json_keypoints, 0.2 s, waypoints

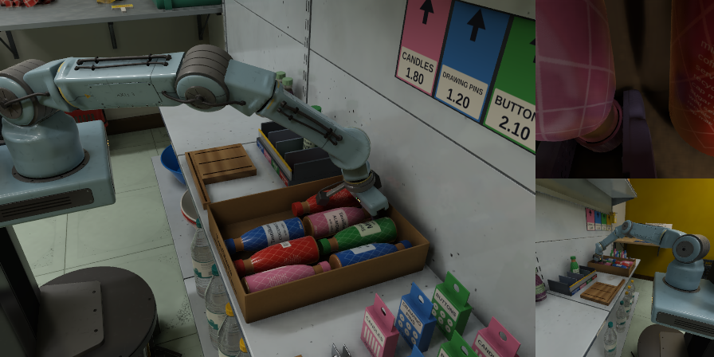R 734 -306 26, 34 -1 -94, 1 100 -1, 32. Camera 232 -980 641, 29 79 -54, 94 -35 -1
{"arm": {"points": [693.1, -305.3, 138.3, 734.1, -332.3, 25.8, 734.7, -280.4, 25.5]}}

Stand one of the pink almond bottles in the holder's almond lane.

{"arm": {"points": [693.6, -304.2, 153.3, 734.3, -330.8, 40.9, 735.4, -281.9, 40.4]}}
